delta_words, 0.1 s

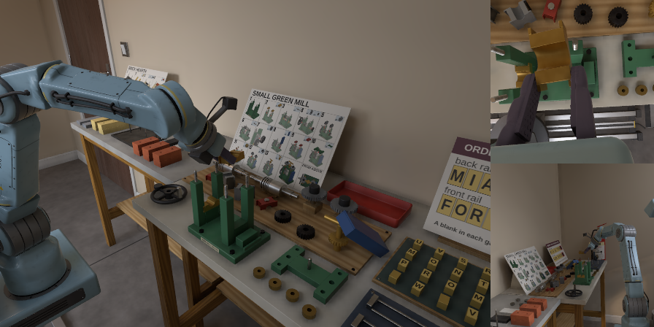R -39 283 631, 51 71 49, 77 -13 -63, 31. Base. Camera 1369, 0 42 91, 100 1 0

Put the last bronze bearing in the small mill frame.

R right 7 down 33 near 16 tipaway 6 cw 5 tipleft 4 close 31
